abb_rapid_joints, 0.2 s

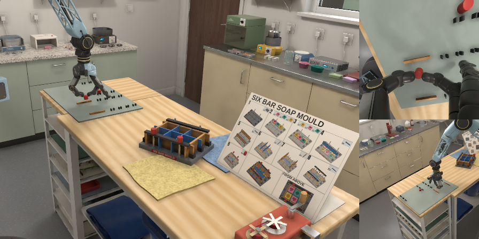R joints -18 48 -13 106 19 29 27, 697 92 56, 0 -1 -100, 83 -56 0, 13, tips 0 -21 158, 30 103 173, 0 16 160, -30 109 169. Torso joints 629. Camera -442 -1201 681, 77 49 -40, 55 -83 5
MoveAbsJ [-18.2,48.3,-12.7,105.6,19.5,28.5,26.6], vmax, fine, tool0;
g_MoveTo 13.3;
Set_thumb [0.0,-21.0,158.1];
Set_index [30.3,103.2,172.6];
Set_middle [0.0,15.7,159.9];
Set_ring [-30.3,109.3,169.4];
Set_torso [628.8];

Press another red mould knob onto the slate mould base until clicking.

MoveAbsJ [-18.6,46.0,-13.5,106.2,18.9,30.3,26.9], vmax, fine, tool0;
g_MoveTo 0.6;
Set_thumb [0.0,-13.2,153.9];
Set_index [30.3,100.1,174.5];
Set_middle [0.0,5.2,154.7];
Set_ring [-30.3,107.7,170.0];
